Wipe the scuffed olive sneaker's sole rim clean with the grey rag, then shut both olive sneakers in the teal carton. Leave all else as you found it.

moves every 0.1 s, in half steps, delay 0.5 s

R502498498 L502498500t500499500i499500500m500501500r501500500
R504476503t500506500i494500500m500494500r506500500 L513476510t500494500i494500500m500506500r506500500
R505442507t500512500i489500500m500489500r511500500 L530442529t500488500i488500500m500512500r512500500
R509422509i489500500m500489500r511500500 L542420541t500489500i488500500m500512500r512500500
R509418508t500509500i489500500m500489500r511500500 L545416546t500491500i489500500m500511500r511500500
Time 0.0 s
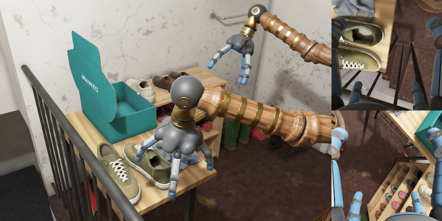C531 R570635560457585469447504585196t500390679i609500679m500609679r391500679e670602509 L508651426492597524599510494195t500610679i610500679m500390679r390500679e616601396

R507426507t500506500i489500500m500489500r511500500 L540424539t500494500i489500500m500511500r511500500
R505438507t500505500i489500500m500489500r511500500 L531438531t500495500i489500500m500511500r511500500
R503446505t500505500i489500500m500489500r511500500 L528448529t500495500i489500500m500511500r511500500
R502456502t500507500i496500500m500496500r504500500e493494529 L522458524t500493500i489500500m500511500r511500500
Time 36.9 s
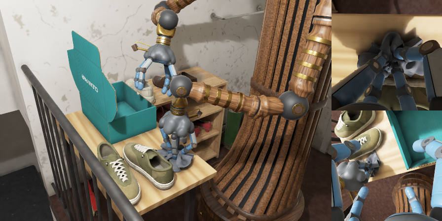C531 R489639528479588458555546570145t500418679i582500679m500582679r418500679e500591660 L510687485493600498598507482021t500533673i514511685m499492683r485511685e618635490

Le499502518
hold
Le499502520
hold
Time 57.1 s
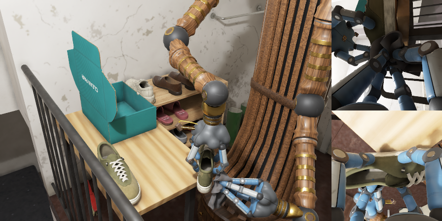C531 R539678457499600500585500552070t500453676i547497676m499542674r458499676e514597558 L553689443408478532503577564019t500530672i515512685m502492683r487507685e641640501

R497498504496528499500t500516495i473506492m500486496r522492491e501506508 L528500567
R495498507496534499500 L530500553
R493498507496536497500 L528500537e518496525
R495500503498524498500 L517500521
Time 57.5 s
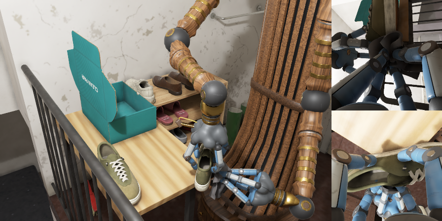C531 R538678458499600502592500539060t500458676i549494677m500538674r462508676e514598558 L557689457408478532503577563019t500530672i515512685m502492683r487507685e654640513

hold
hold
hold
hold
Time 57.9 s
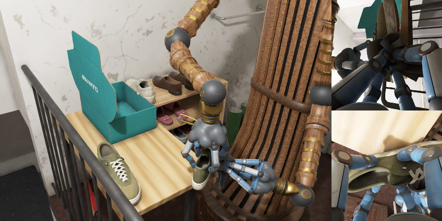C531 R537678459499600501598501519058t500459677i549494677m501537675r463508677e515600560 L563689469408477532503577564019t500530672i515512685m502492683r487508685e663639520

hold
hold
R495498503496520499500 L509498508
R491498509496536499500 L518498513
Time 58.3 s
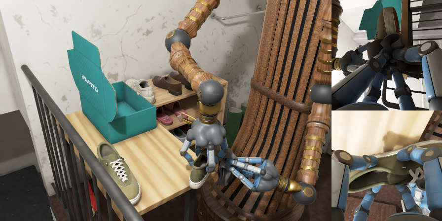C531 R536678459500600501599500513056t500460677i549493677m501536675r464509677e515600560 L565689471408477532503577564019t500530672i515512685m502492683r487508685e663639521

R488498510498542502500 L523498510
R488498512498542502500 L522498503
R488498510498542500500 L521498497
R486500510498542500500 L519498493
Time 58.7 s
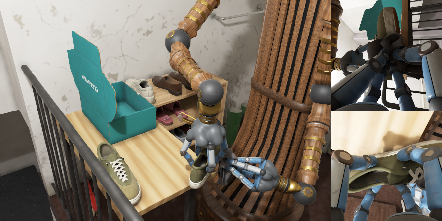C531 R536678459500600501599500512056t500460677i549493677m501536675r464509677e515601560 L565689471408477532503577564019t500530672i515512685m502492683r487507685e664639521

R488500512498542502500 L516498488
R488498512498542502500i473508491m499488495e504512515 L515500484
R488498512498542502500 L515500482
R488500512498542502500 L513498480
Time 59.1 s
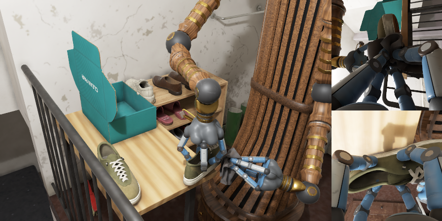C531 R534678461500600501599500487056t500461677i549493677m501536675r464509677e516603563 L569689472408477532503577564019t500530672i515512685m502492683r487507685e665638522

R490500513498542502500 L510498475
R490498513500542502500i473509491r521489491 L508498475
R492498513500542502500r521489490 L506500475
R492498511498540502500 L504498474
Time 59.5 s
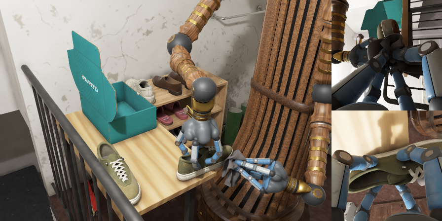C531 R532678463500600501591500459055t500461677i549492677m501536675r464509676e517606566 L573689468408477532503577564019t500530672i515512685m502492683r487507685e664639521

R495500507498528502500i473510490m500489495 L501498484
hold
Ri473511490
Ri473512491r521488490
